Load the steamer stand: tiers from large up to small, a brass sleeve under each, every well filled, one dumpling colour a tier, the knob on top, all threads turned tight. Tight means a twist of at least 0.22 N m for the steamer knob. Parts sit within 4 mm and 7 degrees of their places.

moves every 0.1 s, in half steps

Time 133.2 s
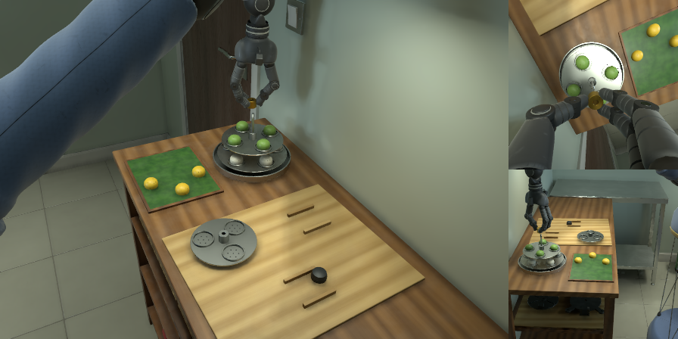C535 R503627522496600500400496495015t500482676i515519678m485518678e477527412

hold
hold
R498498498498500500500
R499500494498500502500
R501500492498500502500
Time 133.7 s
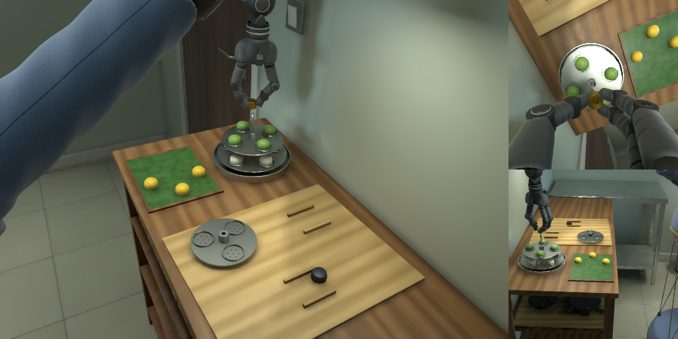C535 R503627521496600500400496495015t500482676i515519678m485518678e477527412

R502500489498500502500
R501500492498500502500
R501500492498500502500
R499502492498500502500
R499504496
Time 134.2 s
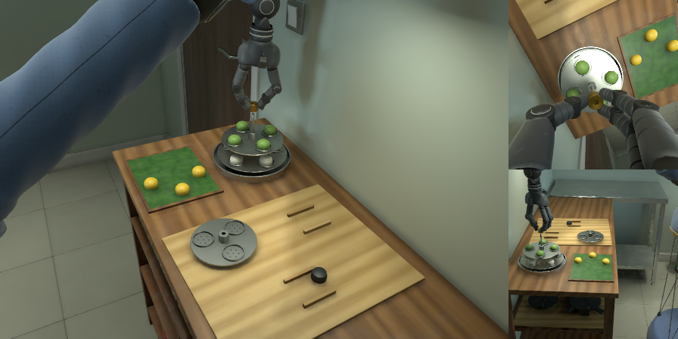C535 R504628519493600498400493495015t500482676i515519678m485518678e478528412

R498504498
R496504499
R496506499
R498506498
R498506498t500515494m500486494
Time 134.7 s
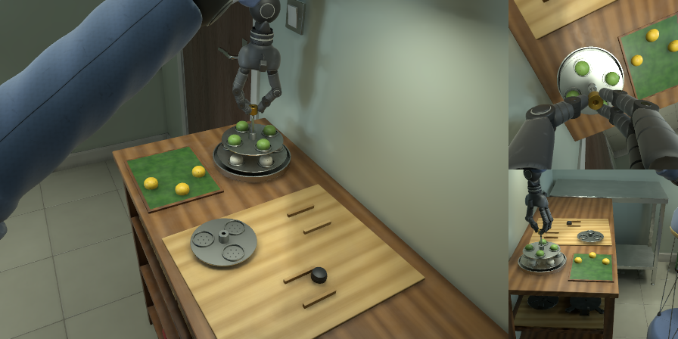C535 R504630519493600498400493495015t500482676i515519678m485518678e479529412

R496506501
hold
R496500499
hold
hold
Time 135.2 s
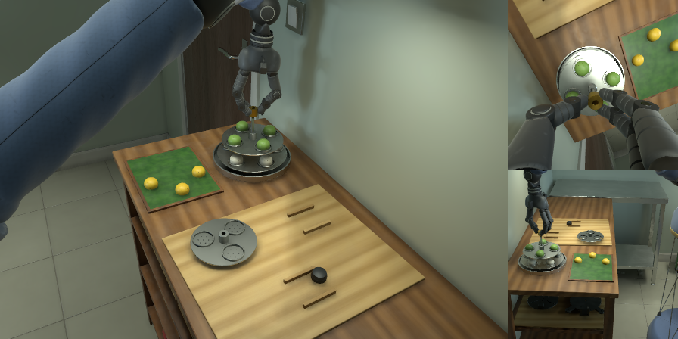C535 R504632519493600498400493495014t500481676i515519678m485518677e480529412

R496514499
R498532498
R498548498
R496556499
R498544498
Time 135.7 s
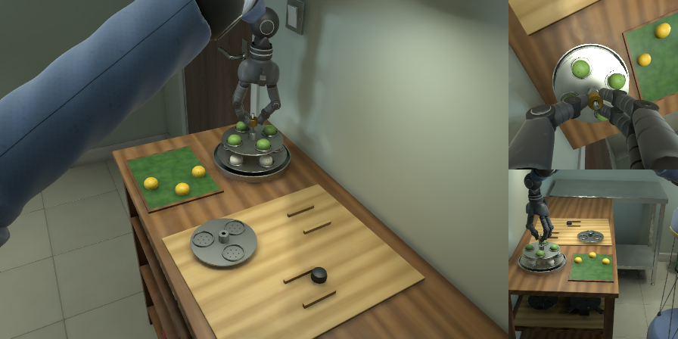C535 R504642519493600498400493495014t500481676i515518677m485518677e483535412

R498524498
R496506499
R496500499
hold
hold
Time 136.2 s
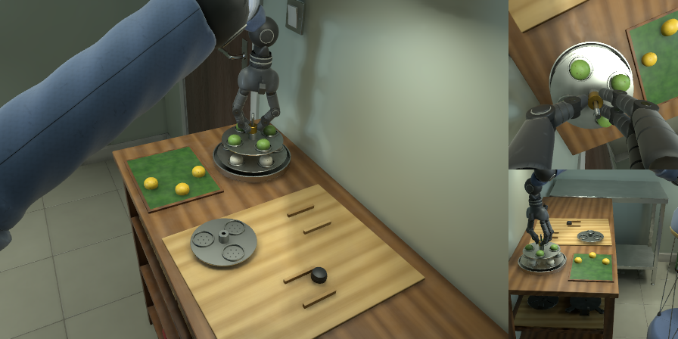C535 R504645519493600498400493495014t500481676i515518677m485518677e484537412

R498498498500498500500t500512495i500491497m500490496
Rt500504499i500497499m500496499
Rt500499500i500501500m500501500
R496494499500502500500t500498500i500502500m500502500
R496480499t500497500i500503500m500503500
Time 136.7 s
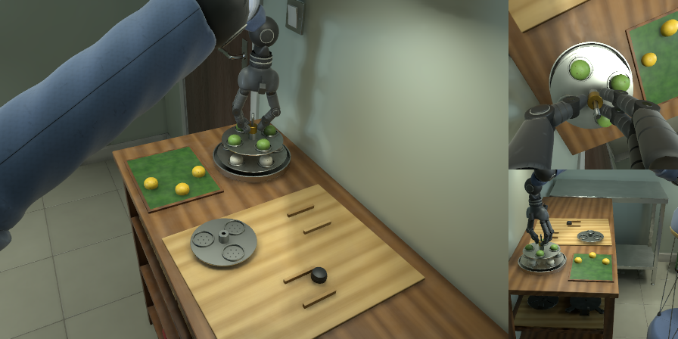C535 R504645519493600498400493495019t500479676i515520678m485520678e484537412

R497468492t500496500i500504500m500504500
R493466471t500490500i500509500m500509500
R488476443t500492500m500508500
R483492418e548474426
R480506400500500498500
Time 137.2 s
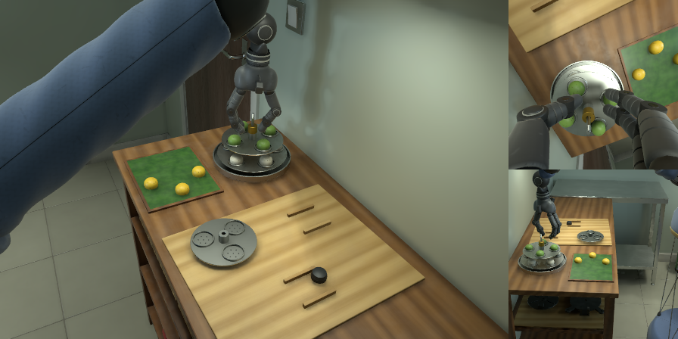C535 R502640505494600499400494495037t500470676i515529678m485529678e491529399

R479514394
R479518394
R479522394
R479524392500500500500e547502412
R479522394e541500413
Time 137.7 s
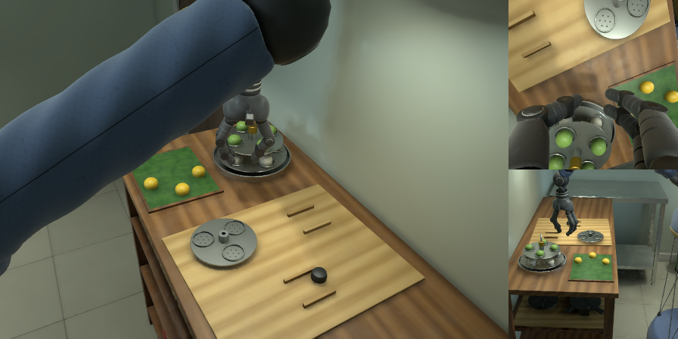C535 R497646475495600500400495495038t500470676i515530678m485529678e507527372

R479520394e539506414
R479522394498500500500e536512416
R479524394e532514417
R479524394e530516415
R479522394500500500500e527516414
